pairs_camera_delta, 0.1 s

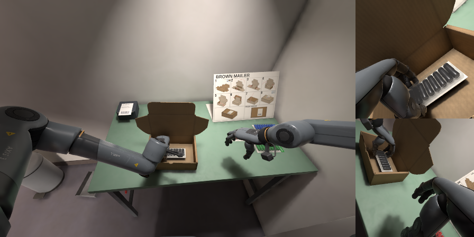R 252 129 578, 1 71 70, -58 -57 58, 68, tips 17 5 123, 27 89 125, 6 89 124, -16 89 121. L -62 168 703, -1 69 72, -1 72 -69, 45, tips 17 -15 123, 26 -77 125, 6 -77 125, -15 -71 121. Base. Head -1 45. Camera 654, 0 -71 -70

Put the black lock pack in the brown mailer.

R: position x=+0 y=+0 z=+0 rotation rx=-0.1 ry=-0.1 rz=-0.1 thumb thumb_x=+0 thumb_y=+0 thumb_z=+0 index index_x=+0 index_y=+0 index_z=+0 middle middle_x=+0 middle_y=+0 middle_z=+0 ring ring_x=+0 ring_y=+0 ring_z=+0 | L: position x=+0 y=+12 z=+11 rotation rx=+0.2 ry=+0.1 rz=-0.1 grip=-14 thumb thumb_x=+2 thumb_y=-24 thumb_z=-5 index index_x=-1 index_y=+15 index_z=-3 middle middle_x=+0 middle_y=+9 middle_z=-2 ring ring_x=+0 ring_y=+1 ring_z=+0 | base forward=+0 left=+0 turn_left=+0.0
